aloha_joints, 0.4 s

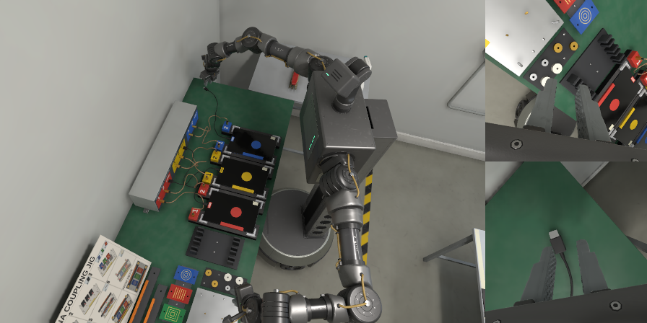R joints 80 47 -125 49 -43 8 -32, 583 -628 55, 18 -18 -97, -71 -70 0, 25. L joints 112 95 -105 98 -74 17 -65, 409 587 285, 35 -33 -88, 23 -88 42, 22. Torso joints 835. Base. Camera 440 757 1475, -4 -51 -86, -100 0 5
[1.952, 1.651, -1.840, 1.704, -1.284, 0.297, -1.138, 0.20, 1.390, 0.826, -2.181, 0.847, -0.754, 0.146, -0.555, 0.22, 0.835, 0.000, 0.000, 0.000]

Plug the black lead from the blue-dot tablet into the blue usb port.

[1.952, 1.651, -1.840, 1.704, -1.284, 0.297, -1.138, 0.20, 1.385, 0.824, -2.180, 0.850, -0.745, 0.140, -0.558, 0.22, 0.835, 0.000, 0.000, 0.000]
